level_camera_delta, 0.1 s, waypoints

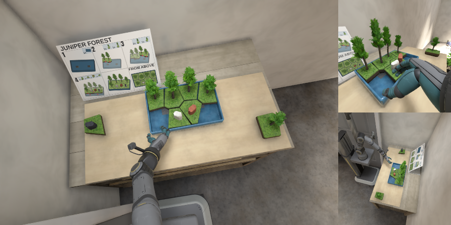R -117 821 236, -34 69 64, 88 0 47, 46, tips 12 10 105, 18 68 105, 3 69 105. Base. Camera 961, -7 93 36, 100 7 0

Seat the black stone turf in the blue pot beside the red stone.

R438500504509448508501t500499500i501499500m500500500 B500500500
